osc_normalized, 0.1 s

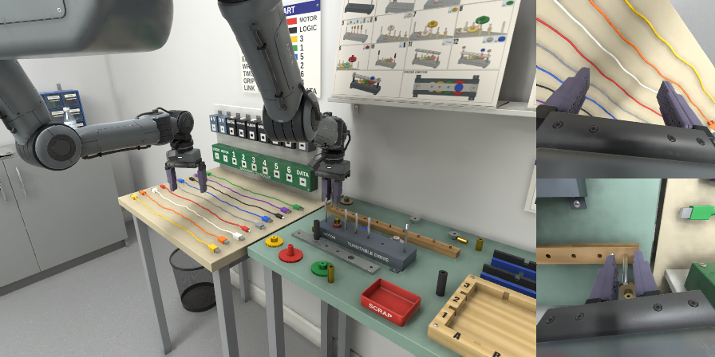R 564 -336 828, 0 0 -100, 38 93 0, 24. L 481 108 876, 0 0 -100, 0 100 0, 94. Base. Camera -409 -407 1261, 90 25 -35, 25 -97 -5

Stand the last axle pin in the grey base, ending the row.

[0.000, 0.000, 0.000, 0.000, 0.000, 0.000, 1.00, 0.000, 0.000, 0.000, 0.000, 0.000, 0.000, -1.00, 0.000, 0.000, 0.000]
